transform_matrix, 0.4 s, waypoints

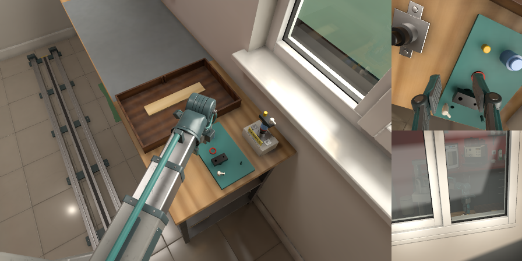R 410 504 871, 0 0 -100, 72 69 0, 44. Base. Camera 316 92 1659, 10 52 -85, 98 -20 -1
matrix: -0.691 0.722 -0.004 0.410 0.722 0.691 0.002 0.504 0.004 -0.001 -1.000 0.871; gripper: 0.044
base: 0.000 0.000 0.000

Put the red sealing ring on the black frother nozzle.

matrix: -0.590 0.808 -0.001 0.463 0.808 0.590 -0.001 0.511 0.000 -0.002 -1.000 0.831
